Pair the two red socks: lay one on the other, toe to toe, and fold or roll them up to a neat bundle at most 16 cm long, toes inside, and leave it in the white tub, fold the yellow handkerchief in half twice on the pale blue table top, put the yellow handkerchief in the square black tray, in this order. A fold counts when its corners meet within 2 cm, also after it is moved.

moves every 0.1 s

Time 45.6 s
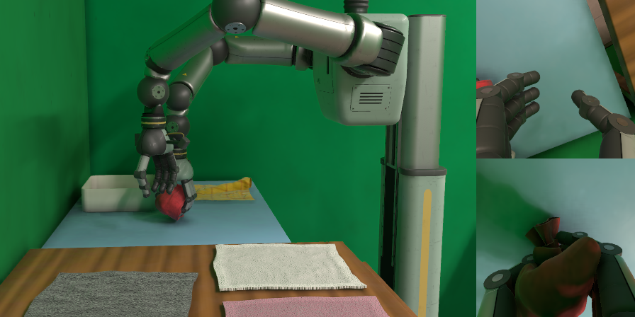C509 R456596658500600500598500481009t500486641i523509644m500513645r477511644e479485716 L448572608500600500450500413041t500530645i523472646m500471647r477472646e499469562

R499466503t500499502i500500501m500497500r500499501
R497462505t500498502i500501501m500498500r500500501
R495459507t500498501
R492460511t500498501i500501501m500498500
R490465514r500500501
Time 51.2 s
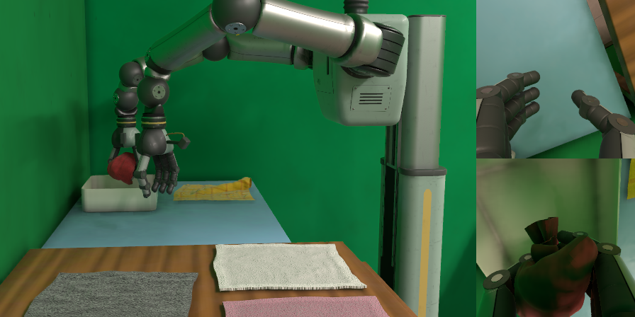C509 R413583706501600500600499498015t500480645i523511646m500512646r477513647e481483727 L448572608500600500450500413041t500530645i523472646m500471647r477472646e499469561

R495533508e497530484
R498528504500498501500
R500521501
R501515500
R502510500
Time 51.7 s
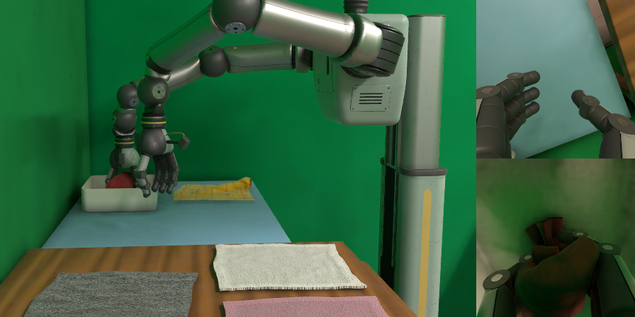C509 R411598708500600499600500502015t500480645i523511646m500512646r477513647e480495722 L448571608500600500450500413041t500530645i523472646m500471647r477472646e499469561

R502505500
hold
R503500500501500500500
hold
hold
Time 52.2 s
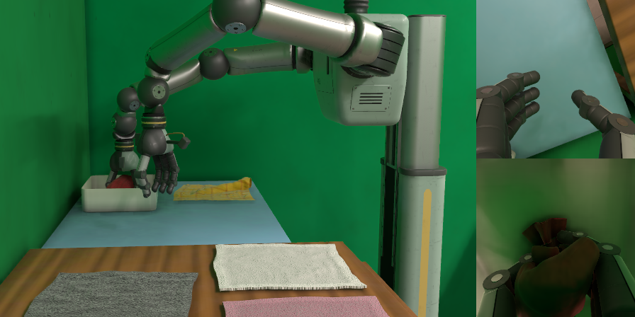C509 R411599708500600500600500502015t500480645i523511646m500512646r477512647e480496721 L448572608500600500450500413041t500530645i523472646m500471647r477472646e499469561

R502499501
Ri500501500
Rt500492502i500509502m500508502r500508502
R502498500t500475503i500529504m500529503r500528503
Rt500461501i500543502m500543501r500543501
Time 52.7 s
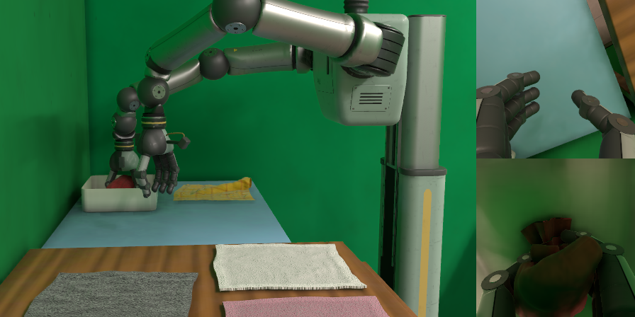C509 R411599708500600500600500502032t500472647i523520648m500521648r477521649e480496721 L448572608500600500450500413041t500530645i523472646m500471647r477472646e499469561

R503499500t500464499i500537500m500538500r500537500
Rt500475497i500536494m500534494r500535494
Ri500527493m500515497r500518496
Ri500514496m500505498r500506498
Ri500499500m500498500r500498500
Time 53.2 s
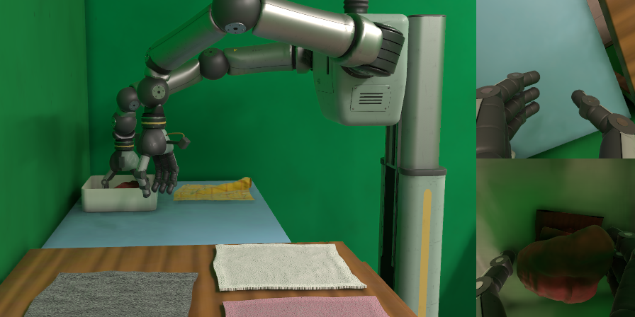C509 R411599708500600500600500502110t500437645i523570644m500564646r477565646e480496721 L448572608500600500450500413041t500530645i523472646m500471647r477472646e499469561

R502497500t500499499i500493502
Rt500499500i500493502
hold
hold
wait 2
R503498500
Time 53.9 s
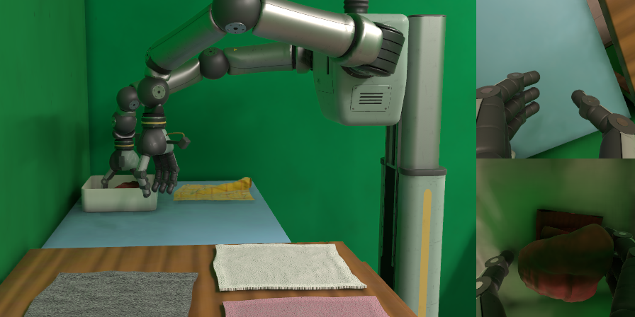C509 R411599708500600500600500502109t500436645i523563646m500562646r477563646e480495721 L448572608500600500450500413041t500530645i523472646m500471647r477472646e499469561

hold
R502496500
R502493500
R503487500
R503479500
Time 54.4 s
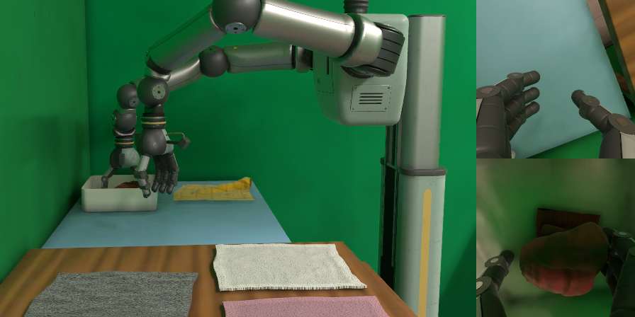C509 R411596708500600500600500502109t500436645i523562646m500562646r477563646e480493723 L448572608500600500450500413041t500530645i523472646m500471647r477472646e499469561

R504469500
R506460500
R506457501
R507458501
R506467500
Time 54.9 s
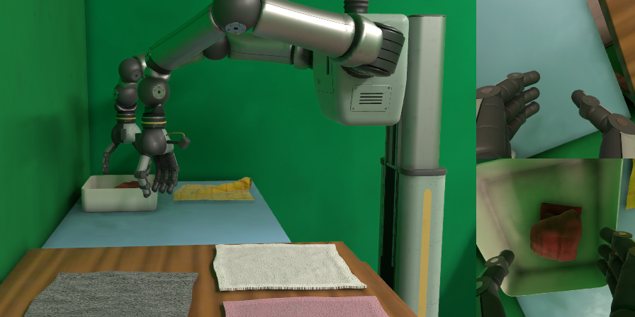C509 R413576709500600500600500502109t500436645i523562646m500562646r477563646e482479730 L448572608500600500450500413041t500530645i523472646m500471647r477472646e499469561

R504479500
R503490499
R502497500
hold
hold
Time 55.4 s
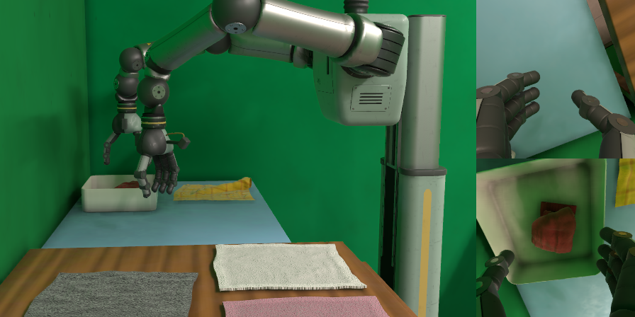C509 R414570709500600500600500502109t500436645i523562646m500562646r477563646e482476731 L448572608500600500450500413041t500530645i523472646m500471647r477472646e499469562

hold
hold
R502498499
hold
hold
R502499500
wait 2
Lt500501501i500498501m500499501r500498501
Lt500510504i500482503m500490503r500482503
Lt500526504i500456500m500474503r500456500
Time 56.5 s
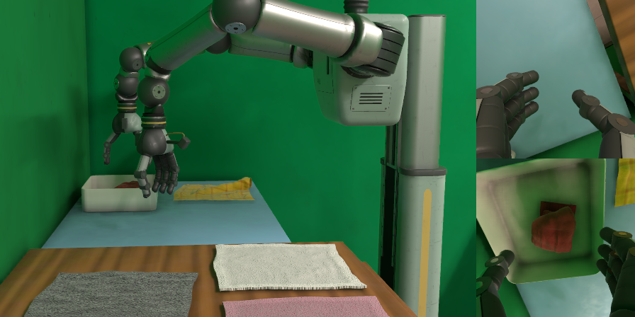C509 R414570709500600500600500502109t500436645i523562646m500562646r477563646e482476731 L448572608500600500450500413046t500532646i523467648m500469648r477467648e499469561

Lt500537501i500444491m500463500r500444491
Lt500534498i500453485m500465497r500452485
Lt500523496i500472487r500472486
Lt500514496i500486491r500486491
Li500489492r500491493
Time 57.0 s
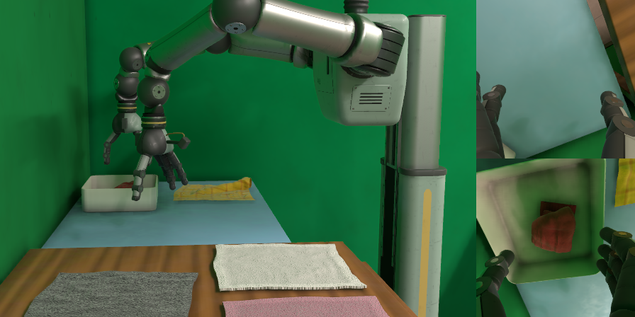C509 R414570709500600500600500502109t500436645i523562646m500562646r477563646e482476731 L448572608500600500450500413126t500571646i523405635m500427647r477406635e499469561

Li500492494
Ri500501500r500501500 Lr500495497
Rt500497500i500510499m500503501r500510499
Rt500493501i500520495m500507501r500520495 Lr500498498
Rt500491500i500531488m500510500r500531488 Li500498498r500499499
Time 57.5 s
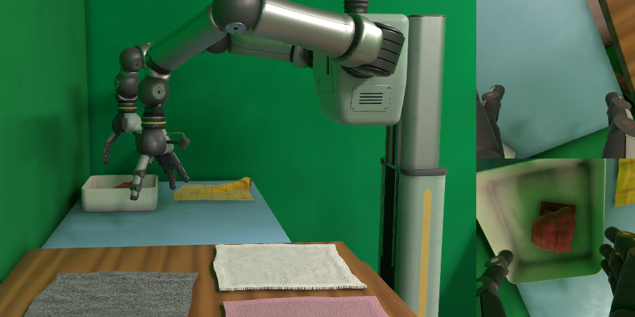C509 R414570709500600500600500502116t500433645i523572645m500566647r477572645e482476731 L448572608500600500450500413126t500576645i523399631m500426647r477398630e499469561

Rt500492500i500528486m500508500r500529485
Ri500520488r500520488
hold
hold
Ri500501499
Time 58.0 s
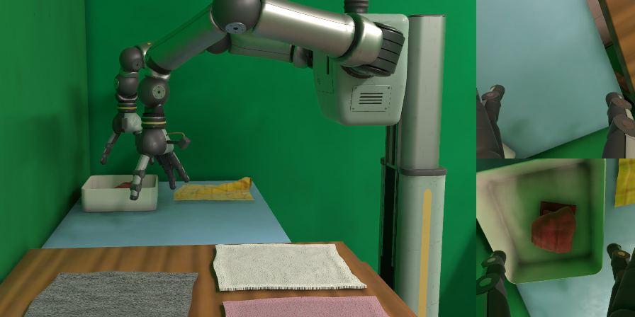C509 R414570709500600500600500502126t500424645i523601631m500574647r477602630e482476731 L448572608500600500450500413126t500576645i523399631m500426647r477397629e499469561

R503500498500499500500t500503500m500497500 L502499501t500496501i500498498m500503500
R506501494500497500500t500506500i500502498m500493500 L504500503500501500500t500493500m500506499
R511502488500494500500t500509500m500491500 L507502506500503500500t500490500m500509499
R517504480500489500500t500510499m500490499 L511504511500506500500t500489500i500498498m500510500
R524507471500485500500t500509499m500490499 L514505516500508500500t500490500m500510500
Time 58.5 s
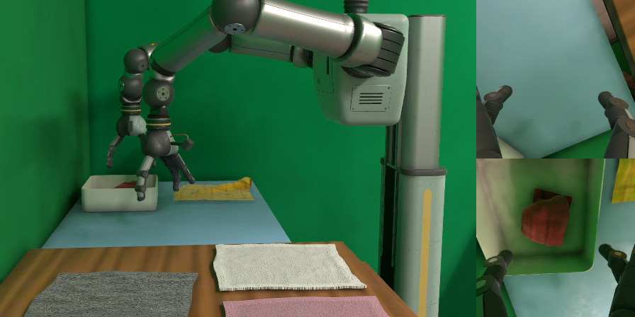C509 R419572702500600500599500515109t500435645i523600631m500562647r477602630e483475733 L451573612500600500445500417109t500564645i523400631m500437647r477397629e499469562

R529509464500481500500t500508499m500490499 L517507519500509500500t500492500m500510500
R532510460500479500500t500507500m500490500 L519508521500510500500t500494500m500511500
R533510458500478500500t500506500m500489500 L520508521501510500500t500494500m500511500
R532510461500480500500t500507500m500489501 L519507520501510500500t500494499m500511500
R528509465499482500500t500508499m500489500e497500486 L517507518500509500500t500493499m500511500
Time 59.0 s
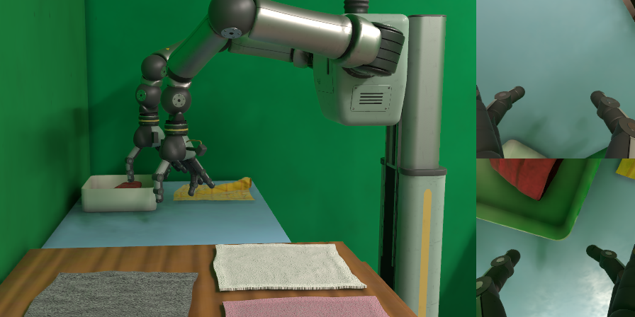C509 R436578681500600500586500551084t500445645i523600631m500546647r477602630e482475731 L461578623500600500430500428083t500555645i523400632m500454647r477397629e497471566

R522507472499485500500t500508500m500489500 L514505515500507500500t500492499m500512500
R515504482500490500500t500508500m500488500 L509503510500504500500t500492500m500512500
R509502490500495500500t500509500m500488500 L505501506500502500500t500491500m500512500
R505501496t500509500m500489500 Lt500491500m500510500
Rt500509500m500495500 Lt500491500m500505500
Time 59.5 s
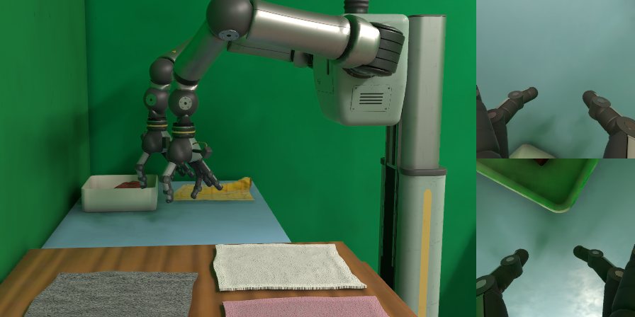C509 R441580673500600500578500562056t500456645i523600631m500529647r477602630e482474727 L464579627500600500426500432055t500544645i523400632m500470647r477397629e496472569

Rt500509500m500496500 Lt500491500m500504500
Rt500510500m500498500 Lt500490500
Rt500511500 Lt500489500
Rt500503499i500502498m500494499 Lt500496499i500498498m500507498r500501501
R500499500t500501500m500499500 L501500499t500499500i500497497m500500499r500500501
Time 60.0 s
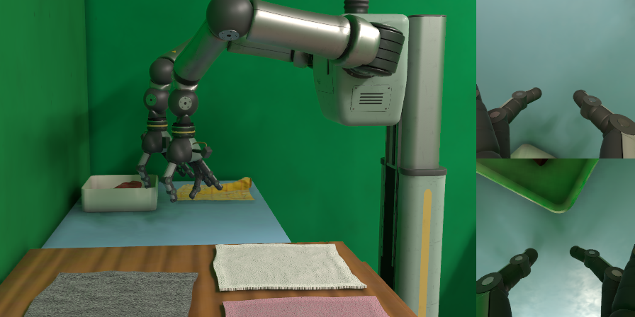C509 R441580674500600500578500562040t500467645i523600632m500525646r477602630e482474727 L464579627500600500426500432039t500532645i523400632m500476646r477397629e496472569

Rt500502500m500501500 Lt500498500m500499500
Rt500503500m500498500 Lt500496500i500497497m500502500
Rt500508498i500500499m500489497r500497502 Lt500490498i500500499m500514497r500503503
Rt500502500i500503497m500502500r500500499 Lt500499500i500497497m500498500r500499499
Rt500501500i500503498m500505501r500501499 Lt500500501m500494501
